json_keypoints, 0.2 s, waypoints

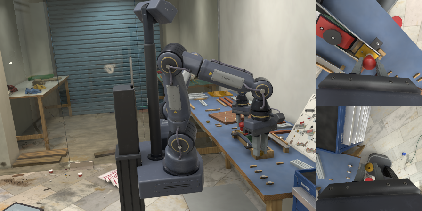R 298 -404 1072, 1 0 -100, -94 -34 -1, 25. L 503 261 941, 0 0 -100, -56 83 0, 36. Base. Camera -147 -1337 1499, 10 97 -24, 99 -12 -6
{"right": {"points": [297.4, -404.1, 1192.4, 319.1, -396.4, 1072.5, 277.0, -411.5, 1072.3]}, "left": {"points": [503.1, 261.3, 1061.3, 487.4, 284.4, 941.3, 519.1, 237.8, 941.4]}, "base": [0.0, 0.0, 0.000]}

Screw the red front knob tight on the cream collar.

{"right": {"points": [297.2, -403.2, 1192.9, 307.3, -399.7, 1073.0, 288.4, -406.5, 1072.9]}, "left": {"points": [503.6, 261.5, 1061.7, 486.7, 286.4, 941.7, 521.1, 236.6, 941.8]}, "base": [-0.5, 0.0, -0.001]}
